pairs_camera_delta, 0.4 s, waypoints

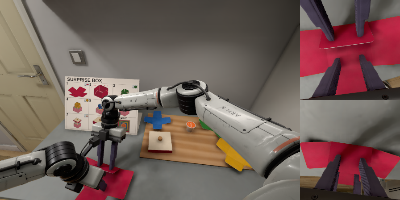R -183 267 515, -13 99 12, 96 15 -22, 43. L -202 326 476, 5 72 69, 96 15 -22, 43. Base. Camera 551, 0 -83 -56

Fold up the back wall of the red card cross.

R: position x=-3 y=+24 z=+3 rotation rx=-0.1 ry=+0.0 rz=+0.0 | L: position x=+0 y=+1 z=+0 rotation rx=-0.1 ry=+0.0 rz=+0.0 | base forward=+0 left=+0 turn_left=+0.0
